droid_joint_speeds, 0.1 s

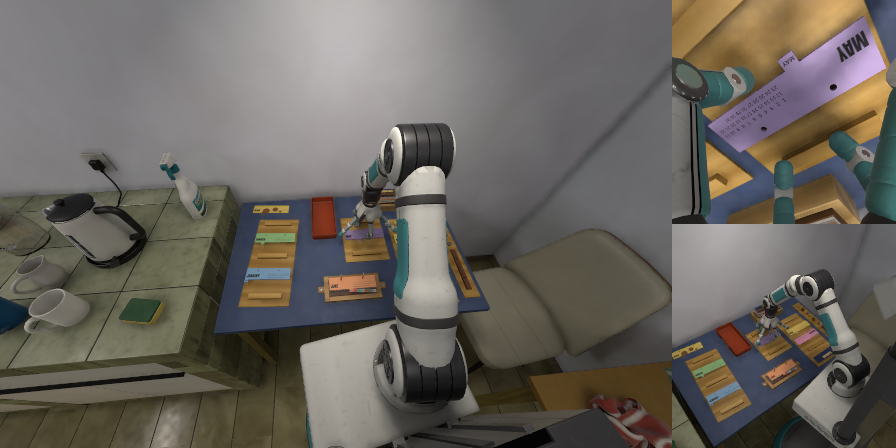R joints 12 42 99 0 38 -2, 599 -111 58, 0 0 -100, 99 -16 0, 80, tips 0 -48 147, 112 -36 130, 28 38 147, -28 39 146, -111 -36 130. Torso joints 703. Base. Camera 17 167 844, 62 -16 -77, -24 -97 0

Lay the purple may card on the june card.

[0.02, 0.16, -0.04, 0.07, -0.12, -0.07, 0.56, 0.000, 0.010, 0.000, 0.000, 0.000, 0.000, 0.000, 0.000, 0.000, 0.000, 0.000, 0.000, 0.000, 0.000, 0.000, 0.001, 0.000, 0.000, 0.00]
